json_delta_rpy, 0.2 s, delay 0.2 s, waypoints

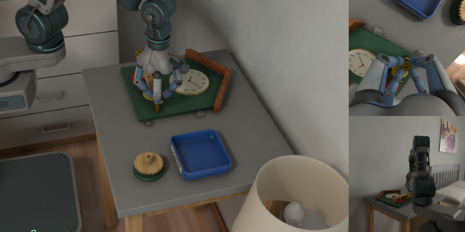R 508 -251 71, 0 0 -100, -97 26 0, 25, tips 0 -23 158, 22 0 158, 0 21 158, -22 0 158. Base. Camera 256 -1266 937, 21 71 -67, 97 -25 4

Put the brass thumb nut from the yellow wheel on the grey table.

{"arm": {"position": {"x": 0.3, "y": 0.2, "z": 0.1}, "rotation": {"roll": 0.0, "pitch": 0.0, "yaw": 30.4}, "grip": 0.04, "thumb": {"thumb_x": 0.0, "thumb_y": 13.6, "thumb_z": -6.1}, "index": {"index_x": -20.5, "index_y": 0.0, "index_z": -10.1}, "middle": {"middle_x": 0.0, "middle_y": -17.1, "middle_z": -10.1}, "ring": {"ring_x": 19.2, "ring_y": 0.0, "ring_z": -9.2}}}
